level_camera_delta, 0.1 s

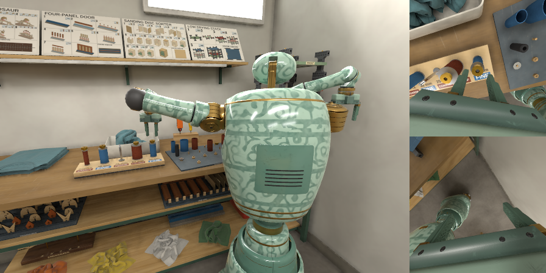R 704 178 1006, 0 100 0, 100 0 -7, 110. L -307 277 1099, -1 100 0, 99 1 -14, 42. Base. Camera 445, 0 26 97, 100 1 0

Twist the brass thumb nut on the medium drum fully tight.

R500500500 L500508500500500500496 B500500500
